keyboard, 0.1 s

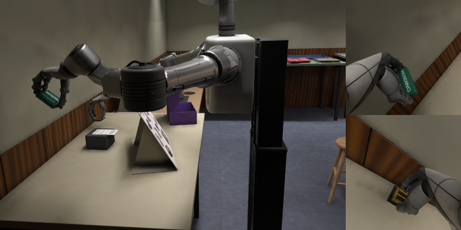R -464 532 1865, -5 100 1, -97 -5 23, 40, tips 14 20 134, 25 75 136, 6 78 136, -11 76 131. L -430 241 1116, -37 91 21, 79 42 -45, 85, tips 10 0 134, 25 -102 136, 7 -102 135, -11 -102 131. Base. Camera 1385, -1 28 96, 100 3 0

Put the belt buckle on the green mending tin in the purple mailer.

R> d5 r19 s3 x15 L> x15
